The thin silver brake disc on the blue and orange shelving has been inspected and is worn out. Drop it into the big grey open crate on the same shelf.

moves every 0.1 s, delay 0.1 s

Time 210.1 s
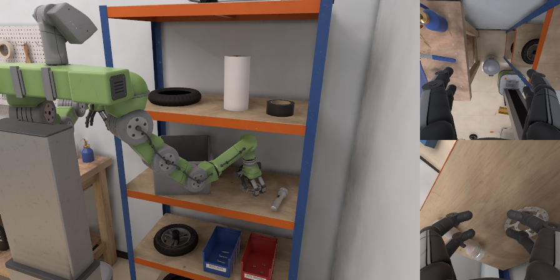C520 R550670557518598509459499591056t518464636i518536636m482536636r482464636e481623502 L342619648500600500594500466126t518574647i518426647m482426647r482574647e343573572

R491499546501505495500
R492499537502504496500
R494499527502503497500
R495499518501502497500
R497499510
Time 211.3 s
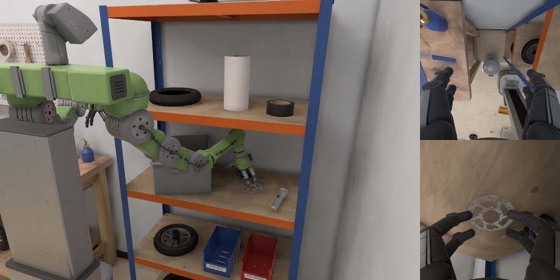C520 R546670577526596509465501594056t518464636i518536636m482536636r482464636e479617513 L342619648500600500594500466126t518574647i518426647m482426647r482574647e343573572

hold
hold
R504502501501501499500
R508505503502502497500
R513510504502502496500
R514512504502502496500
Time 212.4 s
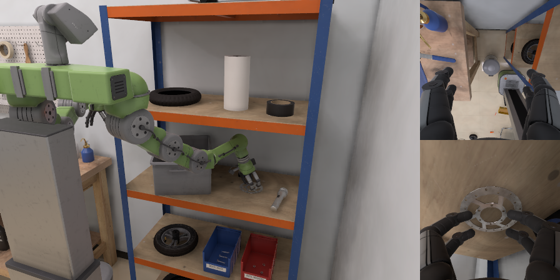C520 R553678580532594511468500595056t518464636i518536636m482536636r482464636e481614515 L342619648500600500594500466126t518574647i518426647m482426647r482574647e343573572

R498503498
R495501496500500501500
R489502493499500502500t500501499
R481502488498500505500
R472502483498500507500t500499500
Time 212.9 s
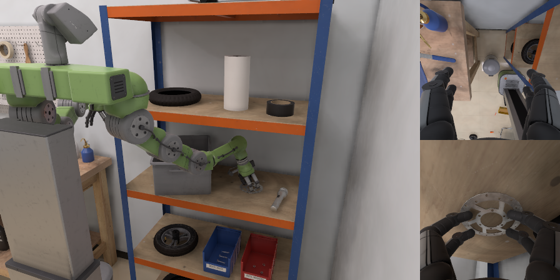C520 R550679578530595510468500595055t518465635i518536636m482536636r482464636e479617513 L342619648500600500594500466126t518574647i518426647m482426647r482574647e343573572

R468502481497500508500
R468502481497500508500
R474502485497500508500t500498501
R480502488498500506500
R487501492499500504500t500499502
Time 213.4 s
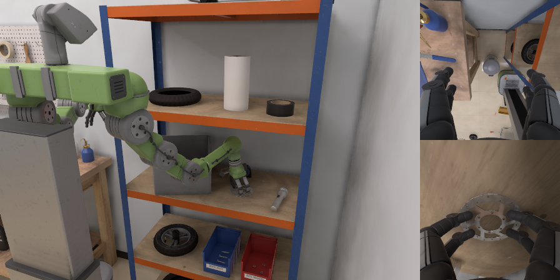C520 R536680570518598506468499595055t518464635i518536636m482536636r482464636e474625507 L342619648500600500594500466126t518574647i518426647m482426647r482574647e343573572

R492501494499500503500i500501501
R499502498498500505500t500499501
R503503501497500508500
R504504501496500510500
R503505500497500510500
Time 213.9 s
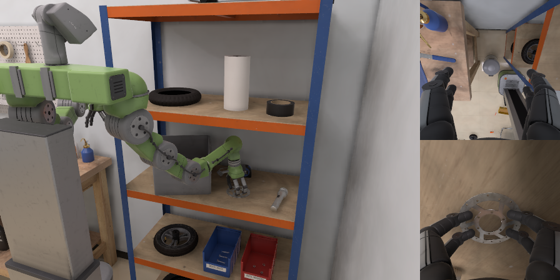C520 R534680569510599504468500595056t518464636i518536636m482536636r482464636e476622509 L342619648500600500594500466126t518574647i518426647m482426647r482574647e343573572

R502504499498500507500t500499501i500501500
hold
hold
hold
R500497498
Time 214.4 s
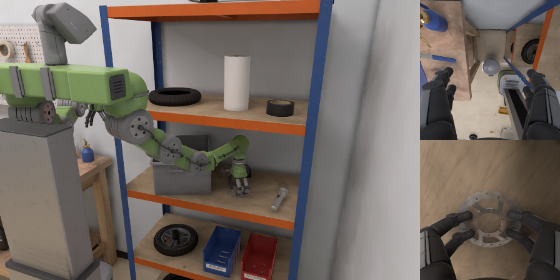C520 R534681570500600500468500595056t518464636i518536636m482536636r482464636e482615513 L342619648500600500594500466126t518574647i518426647m482426647r482574647e343573572

R501491498
R503489499501504500500
R503492499501507500500t500501499
R502499499500506500500
R500505499
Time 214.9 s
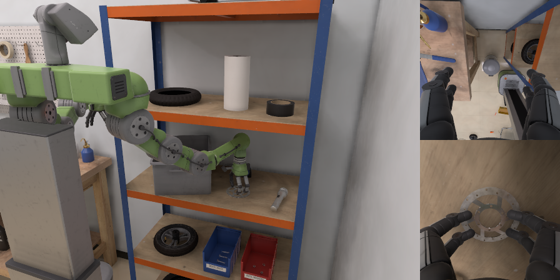C520 R535678570500600501474499597057t518463636i518536636m482536636r482464636e482615512 L343619648500600500594500466126t518574647i518426647m482426647r482574647e343573572

R499508499
R499508499
R500506498
R499506498
hold
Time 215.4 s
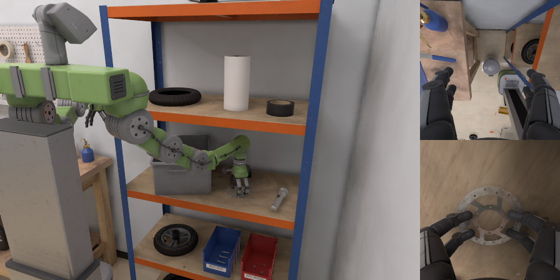C520 R536681570500600500475500597056t518464635i518536636m482536636r482464636e483614513 L342619648500600500594500466126t518574647i518426647m482426647r482574647e343573572

R499506498t500500501
hold
Ri500500501
Rt500502498i500497496m500497496r500503496
R499509498t500505495i500495495m500495495r500505495
R499510498i500494496m500495496r500505496
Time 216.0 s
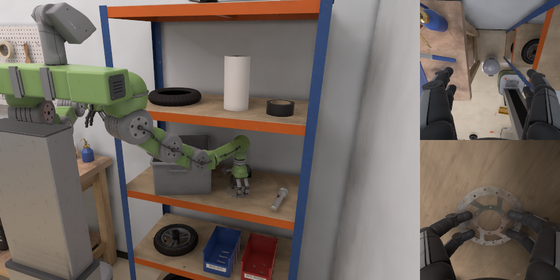C520 R536681570500600500475500597054t518464634i518534634m482534634r482466633e483613513 L342619648500600500594500466126t518574647i518426647m482426647r482574647e343573572

Rt500504498i500495498m500495498r500505498
R499506497t500501501i500500499m500495500r500505500
Rt500498504m500495500r500502500
Rt500500503i500499500m500499500r500501500
Rt500503502i500495499m500495499r500504499
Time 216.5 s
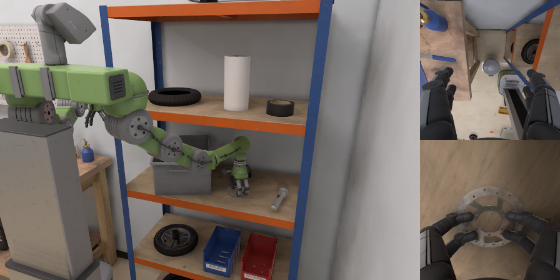C520 R536682570500600500475500597050t518467631i518532630m482530631r482470631e483613514 L342619648500600500594500466126t518574647i518426647m482426647r482574647e343573572

R498505497t500505500i500491498m500492497r500507497
R498502497t500506500i500490497m500490496r500509497
R498497497
R498491498m500490497
R499485498 L499499497
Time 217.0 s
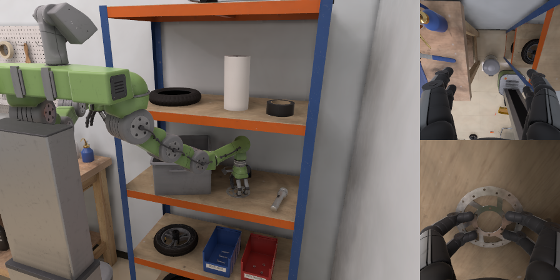C520 R536682570500600500475500597048t519468632i518532630m482529630r482469631e483614513 L343619648500600500594500466126t518574647i518426647m482426647r482574647e343573572

R499482498
R499484498
R499489498
hold
hold
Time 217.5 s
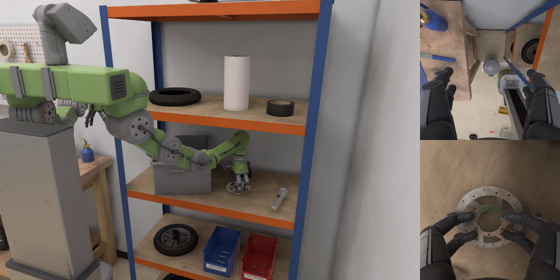C520 R536675569500600500475500597048t519467632i518531630m482529630r482469631e482614513 L342619648500600500594500466126t518574647i518426647m482426647r482574647e343573572

hold
R502497499504501497500
R504494498508501494500
R505491495511501491500t500506498i500491498m500492497r500510496
R506487493513501488500
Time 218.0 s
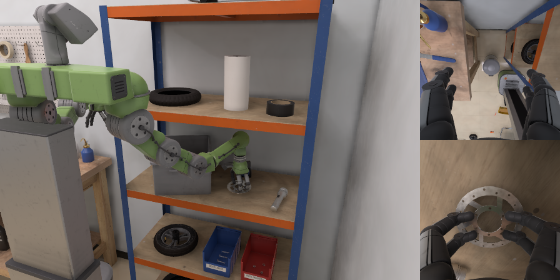C520 R538673570507599510476493597048t519467632i518531630m482529630r482469631e479621508 L342619648500600500594500466126t518574647i518426647m482426647r482574647e343573572

R504485491515501487500
R502483491515500487500
R499481490515500487500
R497479489515501486500
R493476489515501486500
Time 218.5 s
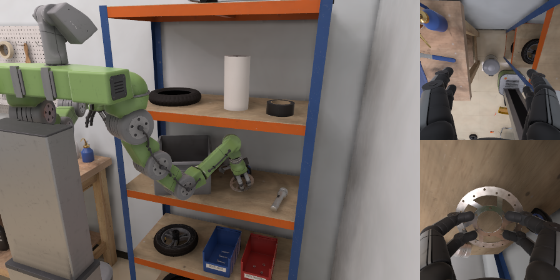C520 R539665566528590532473475593048t519468632i518532631m482529630r482469631e470632497 L342619648500600500594500466126t518574647i518426647m482426647r482574647e343573572

R489473491514501487500
R487469493514501487500
R484466494515501487500
R481460496515501487500
R480455499515501487500
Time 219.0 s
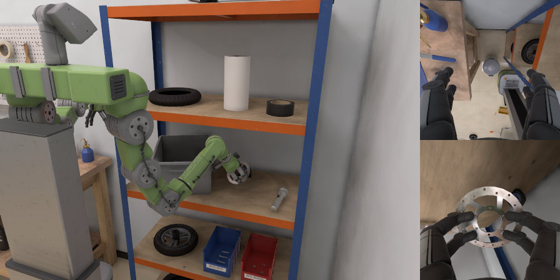C520 R532647563550567554466457584048t519468632i518532631m482529630r482469631e453642481 L342619648500600500594500466126t518574647i518426647m482426647r482574647e343573572

R478452502515500487500
R476452505515499488500
R472453508515498490500
R467457511514497491500
R460467515512495493500
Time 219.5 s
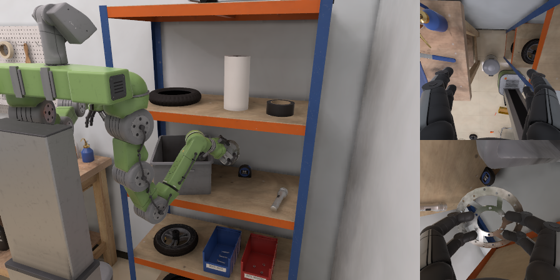C520 R519622567560540569455445570048t519468632i518532631m482529630r482469631e445644475 L342619648500600500594500466126t518574647i518426647m482426647r482574647e343573572

R455478520510494495500m500492498r500510497
R453491525507493498500
R454500529504493500500
R457509533502493501500
R460515535500493502500
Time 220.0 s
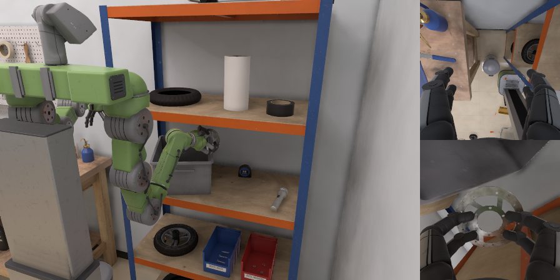C520 R495617582553530579446440559048t519468632i518532631m482529631r482470631e440645474 L342619648500600500594500466126t518574647i518426647m482426647r482574647e343573572

R464524533496494505500
R468531531493495507500
R474537528490496508500
R478542525487497509500
R483543519485498510500
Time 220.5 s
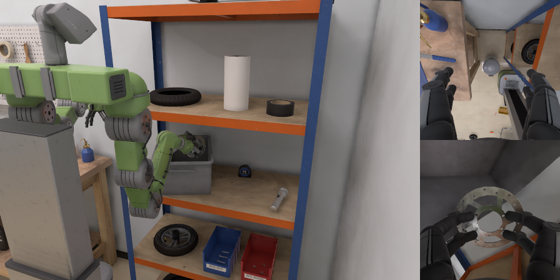C520 R479635598543546578449442563048t519468632i518532631m482529631r482470631e440643483 L342619648500600500594500466126t518574647i518426647m482426647r482574647e343573572

R487543514484498511500
R491542508484499512500
R493541503484499511500
R494535499486499509500
R496527497488499508500
